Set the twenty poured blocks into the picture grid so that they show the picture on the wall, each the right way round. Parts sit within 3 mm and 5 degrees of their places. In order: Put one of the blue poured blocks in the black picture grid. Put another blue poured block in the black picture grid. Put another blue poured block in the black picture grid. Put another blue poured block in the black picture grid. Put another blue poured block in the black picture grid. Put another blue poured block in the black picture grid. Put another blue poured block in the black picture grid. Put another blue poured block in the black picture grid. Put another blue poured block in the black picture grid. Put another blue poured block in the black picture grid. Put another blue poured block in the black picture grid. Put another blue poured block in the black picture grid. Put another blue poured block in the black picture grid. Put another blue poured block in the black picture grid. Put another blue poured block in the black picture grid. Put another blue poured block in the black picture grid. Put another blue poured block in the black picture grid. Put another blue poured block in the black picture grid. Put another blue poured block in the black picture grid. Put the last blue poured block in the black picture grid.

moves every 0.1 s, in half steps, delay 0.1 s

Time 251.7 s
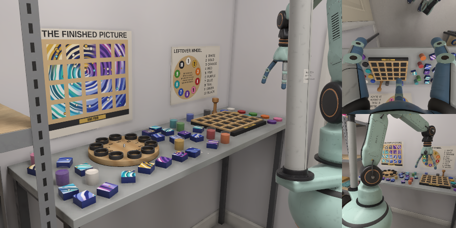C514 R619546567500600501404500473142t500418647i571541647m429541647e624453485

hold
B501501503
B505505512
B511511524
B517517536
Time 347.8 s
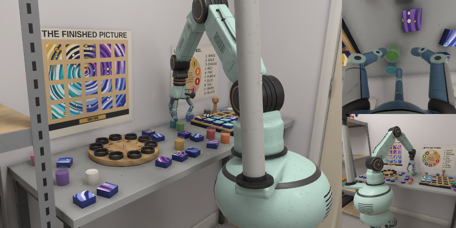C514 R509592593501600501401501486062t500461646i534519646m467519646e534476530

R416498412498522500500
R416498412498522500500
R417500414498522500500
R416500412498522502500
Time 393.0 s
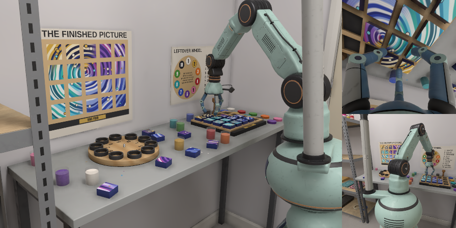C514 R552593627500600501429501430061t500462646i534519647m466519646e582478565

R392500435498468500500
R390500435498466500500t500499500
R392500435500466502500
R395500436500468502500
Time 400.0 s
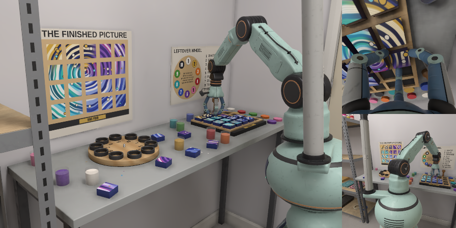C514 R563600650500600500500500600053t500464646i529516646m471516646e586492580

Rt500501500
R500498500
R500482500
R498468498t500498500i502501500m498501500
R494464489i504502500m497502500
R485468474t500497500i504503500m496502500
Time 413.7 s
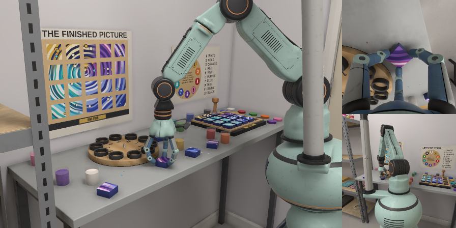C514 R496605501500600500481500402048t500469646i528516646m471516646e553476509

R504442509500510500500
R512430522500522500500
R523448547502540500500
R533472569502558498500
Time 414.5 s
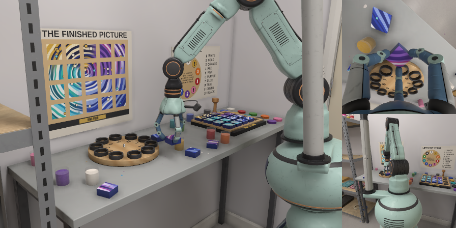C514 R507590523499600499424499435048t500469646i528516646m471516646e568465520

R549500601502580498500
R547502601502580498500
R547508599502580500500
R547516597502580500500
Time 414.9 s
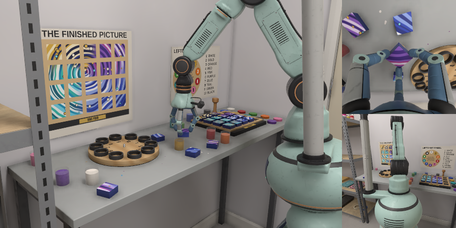C514 R517590545500600500401500490048t500469646i528516646m471516646e573463528

R543534588500574498500
R537550577502566498500
R524546554502548500500
R514534534502530500500
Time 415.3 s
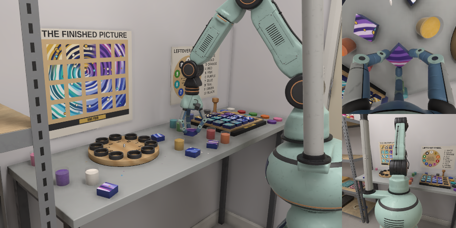C514 R526598563500600499409500541048t500469646i528516646m471516646e571467537

R507516515502514500500
R503504504
hold
hold
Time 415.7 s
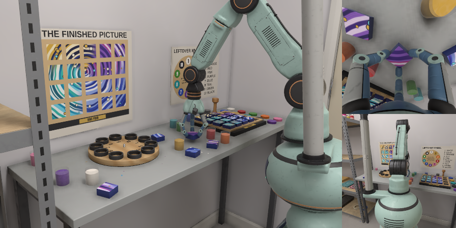C514 R527601566500600500413500550048t500469646i528516646m471516646e570469539

R500510500
R500518500
R500518500
R500512500t500503500i494498499m505497499
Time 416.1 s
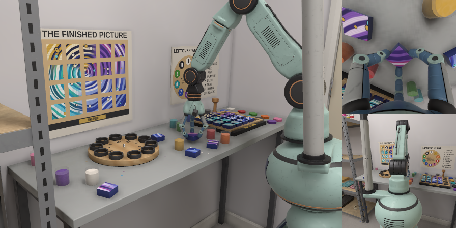C514 R527604566500600500413500550048t500469646i528516646m471516646e569470540

R500506500t500501500i498499500m502499500
R500504500t500499500i501501500m499501500
Rt500497500i503501500m498502500
hold
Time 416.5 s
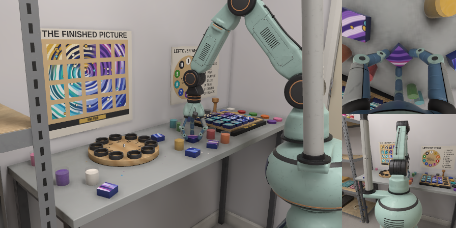C514 R527605566500600500413500550051t500468646i529517646m470517647e568471540

hold
Rt500498500i500501500
R500498500i500501500
R500484500
R500466500500502500500t500497500i503502500m497501500
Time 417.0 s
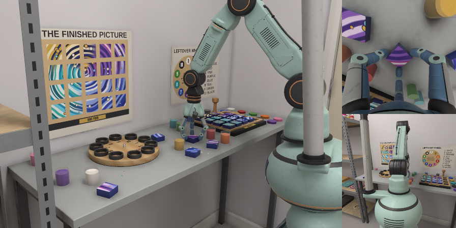C514 R527604566500600500413500550056t500464646i531518646m469518647e569470539

R500454498500510500500t500497500
R500454498500522500500m498501500
R500470498500542500500m499501500
R499488496500560500500
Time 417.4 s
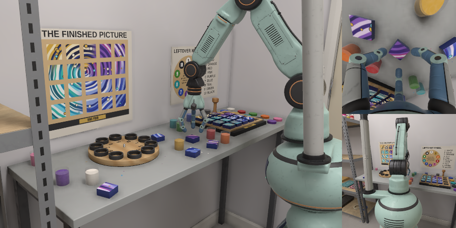C514 R527595566500600500423500564061t500461647i534519646m467519647e574465536

R499498494500572498500
R499500494500580498500
R499502494500578500500
R499500496500568500500
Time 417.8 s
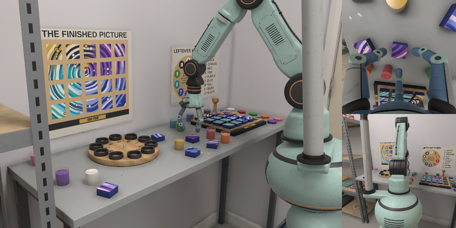C514 R527595565500600500470500595062t500461647i534520646m466519647e574465536

R499500496500550500500
R500500498500530500500
R500500498500514500500
R500500500
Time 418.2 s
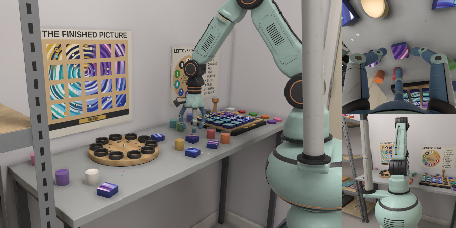C514 R527595564500600500496500600062t500461647i534520646m466519647e574465535

hold
hold
R500518500
R500538502502502500500
R500544502
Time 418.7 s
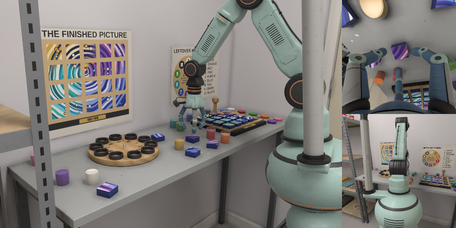C514 R527598564500600500496500600062t500461647i534520646m466519647e572467537

R500540500500500500500t500506500i495497500m505497500
R500526500t500512500i490494500m510494500
R500514500t500505500i496497500m504498500
Rt500503499i495497499m506497499
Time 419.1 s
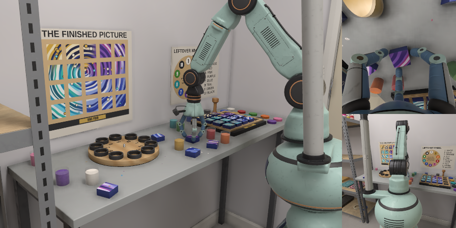C514 R527605565500600500497500600050t500468647i529517647m471517647e568470539

Rt500505498i494496498m507496497
Rt500505498
Rt500506499i493496498m507495498
R500498500
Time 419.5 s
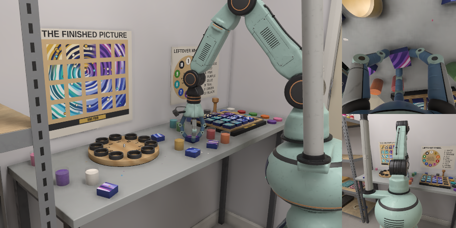C514 R527605565500600500497500600049t500468646i528516646m472516646e568470539

R500482500
R500462502t500506498
R506434511
R513416526
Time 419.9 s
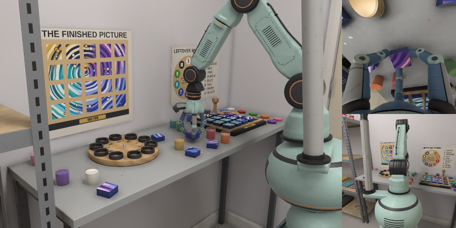C514 R528597566500600500497500600049t500468647i528516646m472516647e573466537

R524416551
R534430573
R544460594500502500500
R550484607
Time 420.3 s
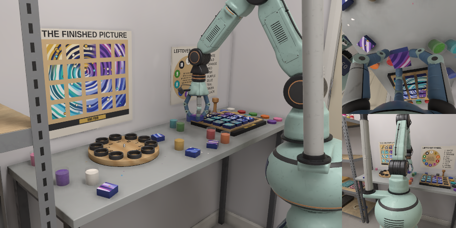C514 R533583577499600500497500600049t500468646i528516646m472516647e581461535

R551498611
R551500611
R553502612
R553502610
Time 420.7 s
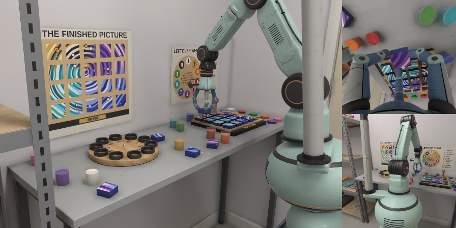C514 R546582604499600500498500600049t500468646i528516646m472516647e584465548

R551502611
R551502611502502500500
R551502611
R553504612
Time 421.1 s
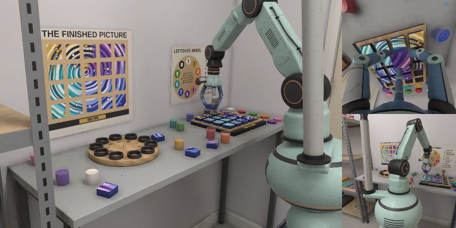C514 R557582626499600500498500600049t500468646i528516646m472516647e586470558

R553514610
R551526609i494495498m506494498
R547546599502502500500
R540560584
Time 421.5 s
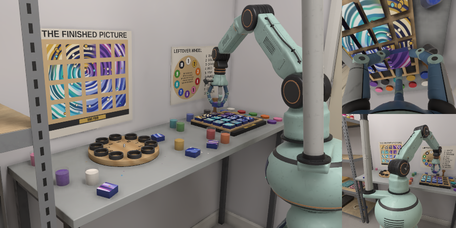C514 R569587652500600500499500600049t500468646i528516646m472516647e590486577

R527554558
R515536536
R505516517502500500500
hold
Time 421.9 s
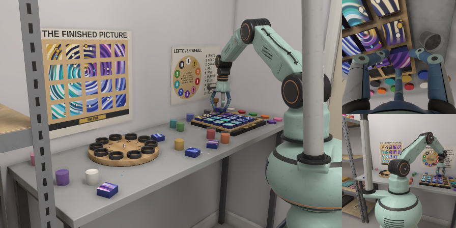C514 R574595661500600500499500600049t500468646i528516646m472516647e592496585

R500502500
hold
R500502498t500508498i492494497m509494497
R500506498t500512496i487491495m514491495
R502512498t500514495i485489494m517489493
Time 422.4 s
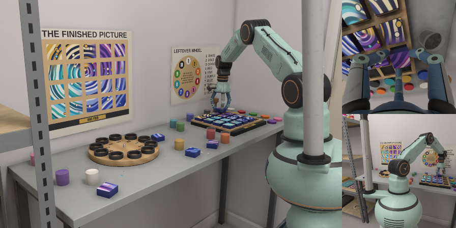C514 R574596661500600500499500600048t500468646i528516646m472516647e592496584

R502516498
R500514498t500514495i485490494
R500512500
R500512500t500511497i488492496m512492496
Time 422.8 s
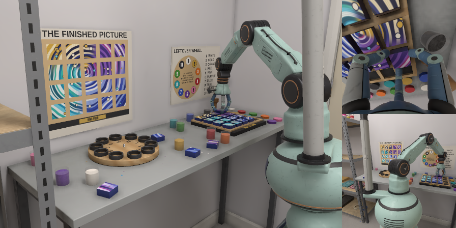C514 R574599660500600500499500600047t500468646i528515646m473516646e592497585

R500510500t500503499i496497499m504497499
Rt500499500i501500500m499500500
Rt500497500i503501500m497501500
Rt500497500
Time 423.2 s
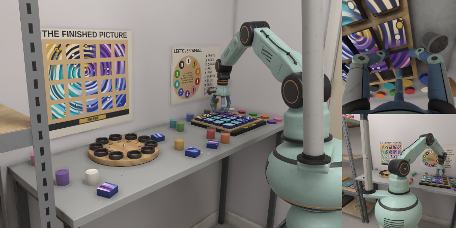C514 R574601660500600500499500600051t500466646i529516646m471517647e591497585

R500502500m498501500
Rt500499500
hold
R500498500
R500482500
R500466498t500497500i502502500m497502500
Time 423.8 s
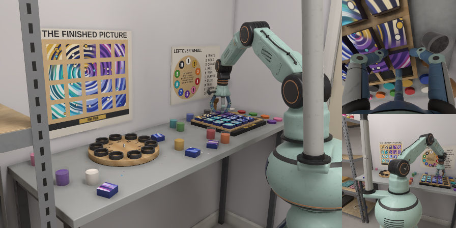C514 R574600660500600500499500600055t500464646i531517646m469517647e592497585

R497462486500492500500i503502500
R495466471500482500500
R487478441500466500500i502502500
R480492414500452500500
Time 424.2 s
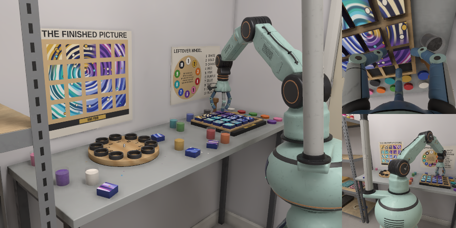C514 R573593656500600501490499599061t500462646i533518646m466519647e591488579

R476498393500442500500i500501500
R474498381498438500500
R472498373498436500500
R472500373498436500500
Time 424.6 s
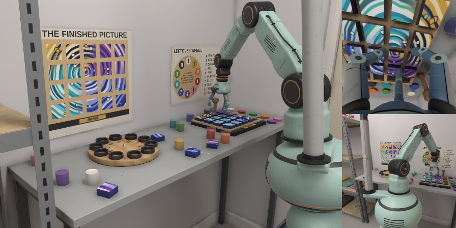C514 R567592632500600501448499585062t500461646i534520646m466519647e589474564

R474500373498434498500
R472500373498434498500
R473500375498436500500
R473498375498436500500
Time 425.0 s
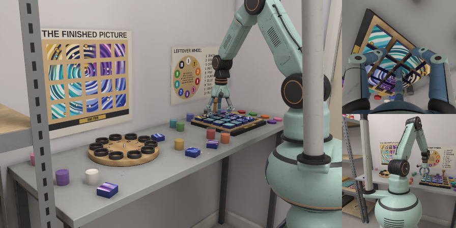C514 R561593604500600501414500551062t500461646i534520646m466519647e587465549

R472498373498434500500
R473500375498436500500
R473500375498436500500
R473500377498436500500
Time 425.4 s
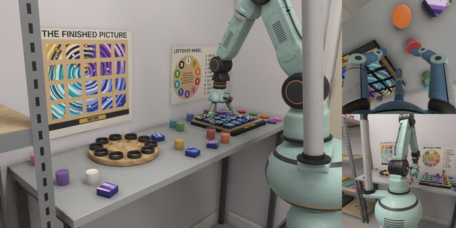C514 R555593576500600501400500504062t500461646i534520646m466519647e588459535

R477500388498440500500
R480502404496446499500
R484510434496460499500
R488516459498476500500
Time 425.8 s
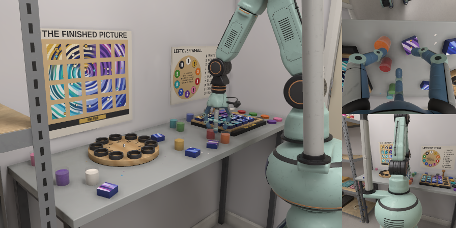C514 R551593553500600501408501461062t500461646i534520646m466519647e588457527

R494512481498490500500
hold
hold
hold
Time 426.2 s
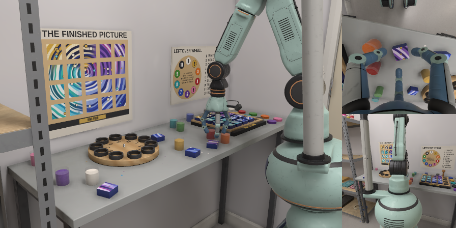C514 R550595550500600500411500455062t500461646i534520646m466519647e586457527

R492520501
R488538502
R492544501
R498538500500500502500t500505500i495497500m505497500
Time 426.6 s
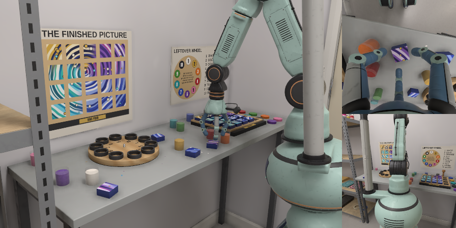C514 R548600550501600500411500455062t500461646i534520646m466519647e580461531

R500526500t500511500i490494500m510494500
R500512500t500505500i496497500m504498500
R500504500t500503499i495497499m505497499
Rt500504498i494496497m506497497
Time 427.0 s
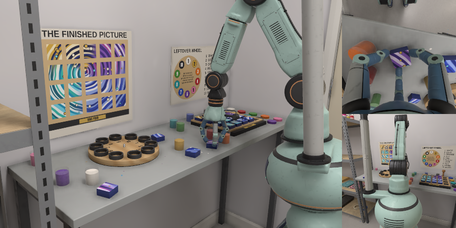C514 R548605550500600500411500455050t500467647i529517647m471516647e577462533

R500502500i494496498
Rt500506499i493496498m507496498
R500498500m506496499
R500482500
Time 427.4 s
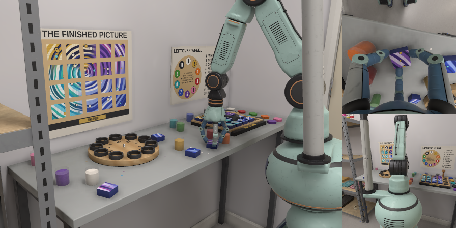C514 R548605550500600500411500455049t500467646i528517646m473516646e577462533

R500462502500502500500
R504438509500510500500
R506422523500522500500
R513434546500544500500
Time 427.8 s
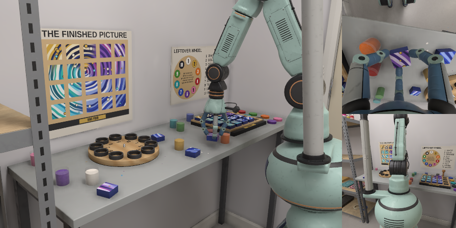C514 R549593553499600500407499463049t500467647i528517646m472516647e588456527

R519460568500562498500i494495498m506495498
R522482587500576498500
R525494599500582498500
R527500601502584500500
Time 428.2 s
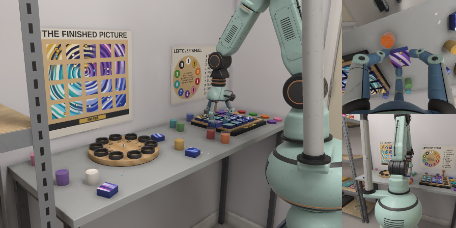C514 R554587570500600499401500515049t500467647i528516646m472516646e591456531

R529502602502586500500
R529502600502584498500
R527500601502584498500
R527500603502584498500
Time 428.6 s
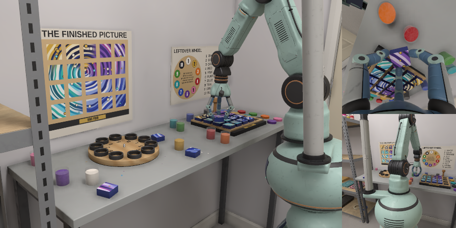C514 R560587592500600499430500571049t500467647i528516646m472516646e590460542

R527502603502584500500i495495499
R529502602502584500500
R529500600502584498500
R527500601502584498500
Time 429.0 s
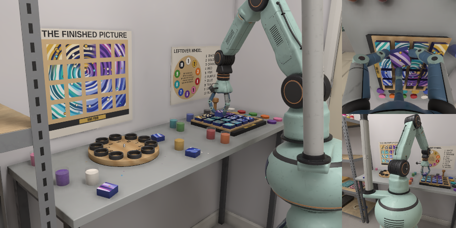C514 R566587614500600499486501599049t500467647i528516646m472516646e590467554

R527502603502584500500
R527502603502586500500
R527500601502584500500
R527500601502584500500
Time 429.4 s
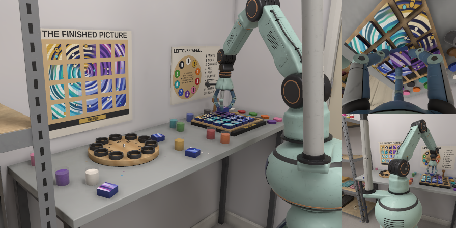C514 R573587637500600499548501588049t500467647i528516647m472516646e592476568

R529502602502584498500i495495498m505495498
R529504602502584498500
R527508599502584500500
R525524589502578500500
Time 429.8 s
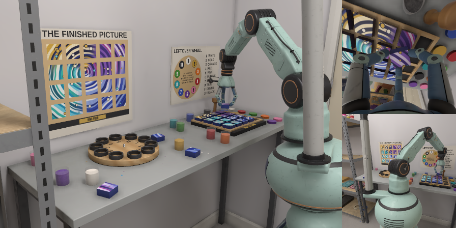C514 R579588659500600499591501541049t500467647i528516646m472515646e595490582

R521538578502570500500
R514540554502550500500
R508532533502532500500
R503516516
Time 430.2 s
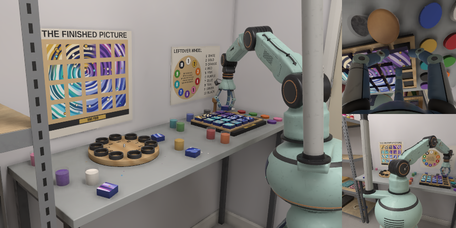C514 R582594671500600499600500505049t500467647i528516646m472515646e597502590

R501504504502504500500
R500500500502500500500
hold
Rt500509497i493494498m506494498
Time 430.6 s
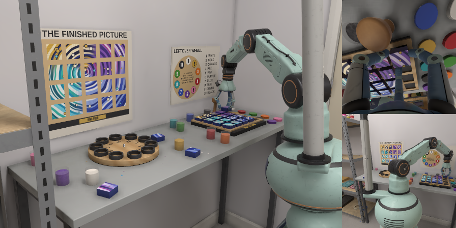C514 R583596672500600500600500501049t500467647i528516646m472515646e597505591

R502506498t500513495i488490495m511491495
R502510498500498500500t500515495i485489494m514489494
R502512500
R500514500
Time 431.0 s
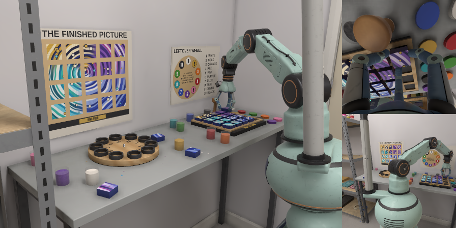C514 R583597672500600500600500501047t500468646i527516646m473515646e597505591

R500514500
R500512500t500511497i489491496m510492496
R500508500t500504499i496497499m504497499
R500504500t500499500i501501500m499501500
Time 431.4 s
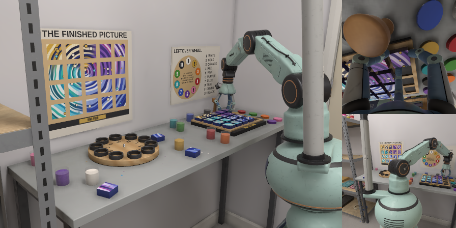C514 R583600672500600500600500502048t500467647i527516646m472515646e597506592

R500502500t500497500i503502500m497502500
hold
hold
Ri502501500m499501500
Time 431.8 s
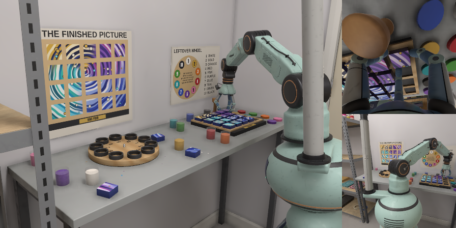C514 R583600672500600500600500502054t500464647i530518646m470517646e597506592

R500496500m499501500
R500482500
R500468498t500497500i503501500m497502500
R494464489500496500500
R485468474500490500500i502501500
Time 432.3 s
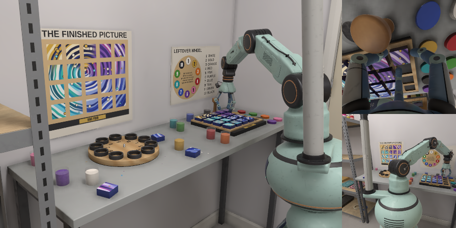C514 R583596671500600500600500502058t500463647i532519646m468518646e597503590

R472482450500482500500
R460494428500476500500
R451498410500472500500
R444498396498468500500
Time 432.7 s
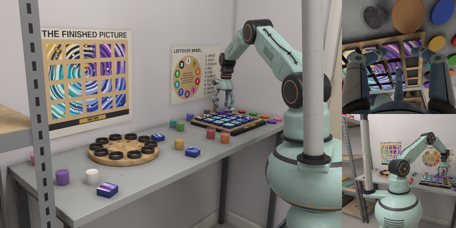C514 R577593662500600501599500514061t500461647i534519646m467519646e594494584

R441498391498466500500
R441500391498466500500
R441500391498466500500
R441498393498466500500
